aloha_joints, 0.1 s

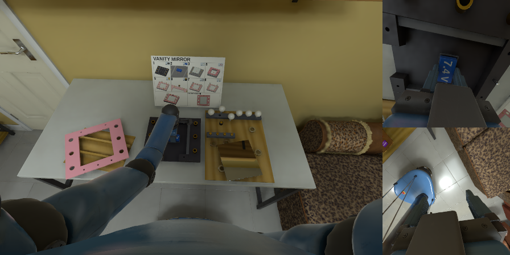R joints 99 -8 117 0 -109 -76, 32 -511 117, 0 0 -100, -40 -92 0, 94. L joints -11 27 57 -1 -84 102, 581 124 34, 1 2 -100, 100 1 1, 37. Torso joints 771. Base. Camera 101 4 884, 54 3 -84, 5 -100 0
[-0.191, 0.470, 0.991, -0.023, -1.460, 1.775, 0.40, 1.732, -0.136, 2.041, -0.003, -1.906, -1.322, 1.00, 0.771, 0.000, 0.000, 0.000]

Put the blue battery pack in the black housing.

[-0.193, 0.487, 0.962, -0.016, -1.456, 1.764, 0.30, 1.731, -0.135, 2.038, -0.003, -1.905, -1.321, 1.00, 0.771, 0.000, 0.000, 0.000]
